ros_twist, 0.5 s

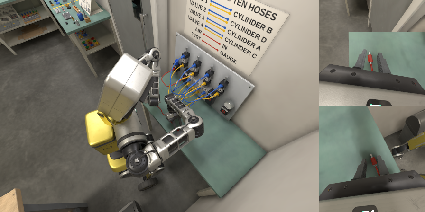R 339 -17 50, 2 -60 -80, -100 -4 0, 30. L 249 317 49, 5 78 -62, 100 -6 0, 31. Base. Camera 110 -379 986, 16 51 -84, 93 -37 -5

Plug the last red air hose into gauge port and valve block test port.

right_twist: {linear: {x: -0.001, y: 0.005, z: -0.031}, angular: {x: 0.00, y: 0.00, z: 0.00}}
right_gripper: {position: 0.030}
left_twist: {linear: {x: 0.000, y: -0.007, z: -0.031}, angular: {x: 0.02, y: -0.01, z: 0.05}}
left_gripper: {position: 0.031}
cmd_vel: {linear: {x: 0.000, y: 0.000}, angular: {z: 0.000}}
